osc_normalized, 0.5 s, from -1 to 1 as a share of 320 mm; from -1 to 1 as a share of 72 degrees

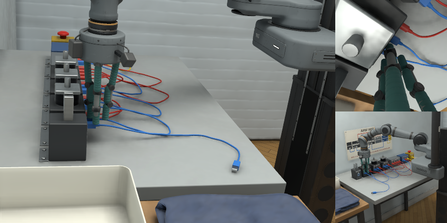R 649 240 69, 1 0 -100, -22 -97 0, 25. Base. Camera 751 1243 495, -24 -90 -37, -97 22 10

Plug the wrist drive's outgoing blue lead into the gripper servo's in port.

[-0.197, 0.030, 0.082, -0.001, 0.003, 0.170, 0.61, 0.000, 0.000, 0.000]
